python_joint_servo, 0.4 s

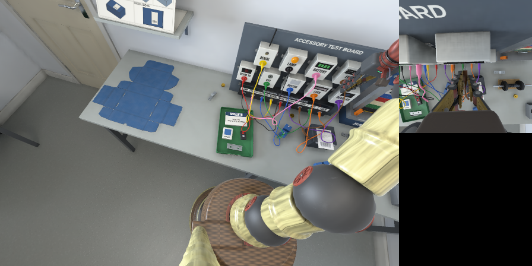R joints 41 14 31 67 6 57 -29, 574 -432 317, 19 -4 -98, -26 -97 -1, 11. Torso joints 190. Base. Camera 38 190 910, 43 2 -90, 5 -100 0
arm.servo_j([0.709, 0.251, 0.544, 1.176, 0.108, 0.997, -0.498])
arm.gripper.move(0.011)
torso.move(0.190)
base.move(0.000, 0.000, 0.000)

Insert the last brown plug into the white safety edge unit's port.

arm.servo_j([0.700, 0.285, 0.527, 1.140, 0.103, 1.014, -0.483])
arm.gripper.move(0.000)
